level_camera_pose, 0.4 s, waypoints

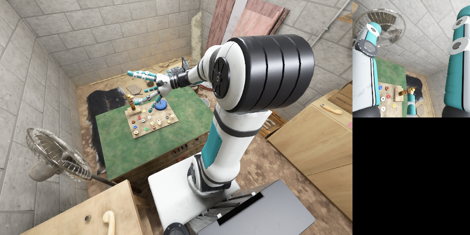R -167 420 462, -97 23 -9, -6 14 99, 158, tips 0 -90 147, 106 -35 135, 53 73 147, -53 73 147, -106 -35 135. Base. Camera 895, 0 81 59, 100 0 0
R458605365403523491494514599158t500500500i500500500m500500500r500500500l500500500 B500500500

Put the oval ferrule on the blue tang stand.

R458608365404526492496516599157t500504500i507498494m497496500r503496500l493498494
